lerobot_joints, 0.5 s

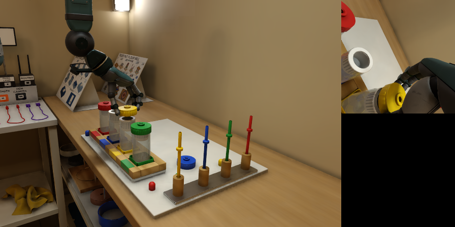R joints 8 42 140 -43 -26, 463 -56 183, 8 -28 -96, 97 22 2, 53, tips 15 12 124, 21 80 125, 4 81 125. Torso joints 829. Base. Camera 137 -797 418, 53 80 -30, 84 -55 2
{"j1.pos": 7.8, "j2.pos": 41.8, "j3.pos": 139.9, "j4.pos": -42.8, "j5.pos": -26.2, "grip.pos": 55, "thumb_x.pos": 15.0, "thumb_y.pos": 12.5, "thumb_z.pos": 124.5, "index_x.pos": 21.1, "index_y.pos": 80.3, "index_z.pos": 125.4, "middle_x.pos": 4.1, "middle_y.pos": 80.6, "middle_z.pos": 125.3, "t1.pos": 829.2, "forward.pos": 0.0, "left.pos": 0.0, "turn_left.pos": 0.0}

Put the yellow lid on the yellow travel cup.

{"j1.pos": 7.9, "j2.pos": 44.4, "j3.pos": 138.9, "j4.pos": -44.3, "j5.pos": -24.3, "grip.pos": 40, "thumb_x.pos": 15.5, "thumb_y.pos": 21.7, "thumb_z.pos": 123.9, "index_x.pos": 20.7, "index_y.pos": 75.0, "index_z.pos": 124.8, "middle_x.pos": 4.1, "middle_y.pos": 77.1, "middle_z.pos": 124.6, "t1.pos": 829.2, "forward.pos": -0.2, "left.pos": 0.0, "turn_left.pos": 0.0}
